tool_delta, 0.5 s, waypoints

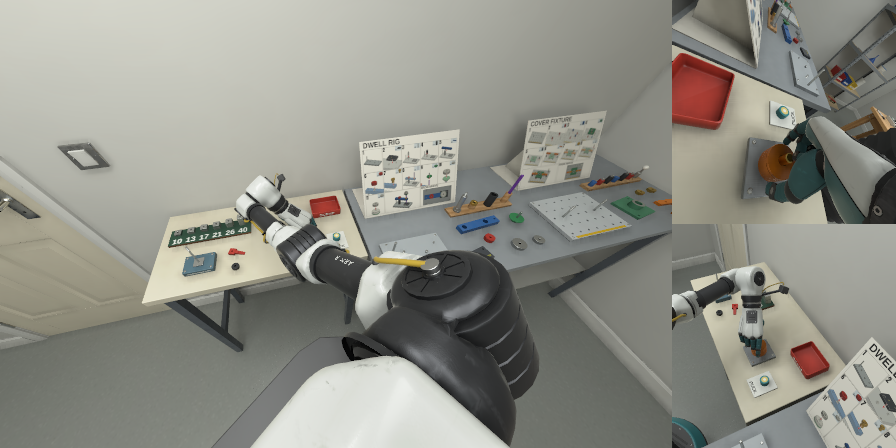R -121 647 524, 0 100 0, 98 0 -20, 42, tips 15 8 125, 15 86 126, 6 44 74, -10 40 66, -21 39 59. Base. Head -47 49. Camera 694, 0 76 65, 100 0 0

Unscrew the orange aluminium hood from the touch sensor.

R500500500500500500475t501515498i501484498m500500499r500500499l500500500 B500500500
